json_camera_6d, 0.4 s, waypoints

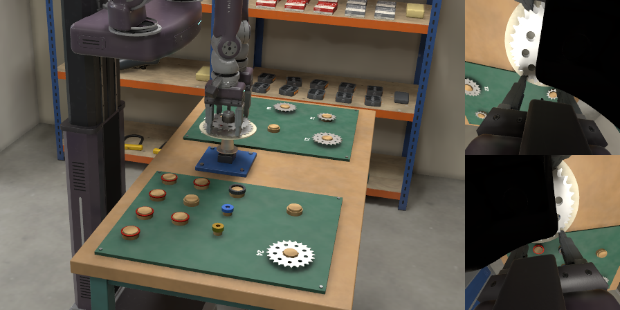R -22 -68 1734, -3 90 44, 98 11 -15, 64. L 1 -120 1844, -3 88 47, -98 -12 15, 64. Base. Camera 793, 4 -91 -42
{"right": {"position": [-0.022, -0.068, 1.734], "rotation": [0.184, -0.425, 0.886, 0.982, 0.108, -0.153], "gripper": 0.064}, "left": {"position": [0.001, -0.120, 1.844], "rotation": [-0.185, 0.455, -0.871, -0.982, -0.116, 0.148], "gripper": 0.064}, "base": [0.000, 0.000, 0.000]}

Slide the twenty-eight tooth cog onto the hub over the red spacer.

{"right": {"position": [-0.022, -0.060, 1.740], "rotation": [0.185, -0.436, 0.881, 0.982, 0.105, -0.154], "gripper": 0.062}, "left": {"position": [0.002, -0.112, 1.842], "rotation": [-0.185, 0.431, -0.883, -0.982, -0.106, 0.154], "gripper": 0.062}, "base": [0.000, 0.000, 0.000]}
